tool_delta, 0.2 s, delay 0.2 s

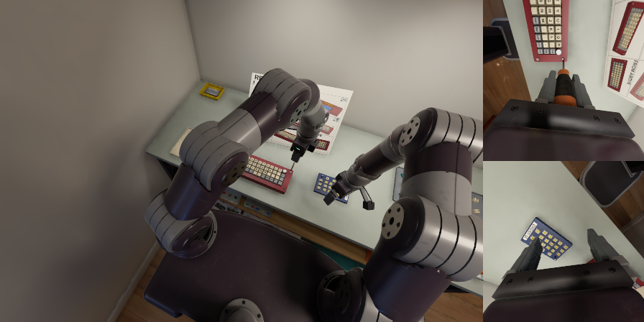R 361 777 295, -1 100 -1, -89 -1 -45, 88. L 214 714 433, 0 100 0, 58 0 82, 30. Base. Head 24 60. Camera 1751, 0 87 50, 100 0 0

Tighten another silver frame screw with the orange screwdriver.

R500500500 L499500500500500393470 B500500500
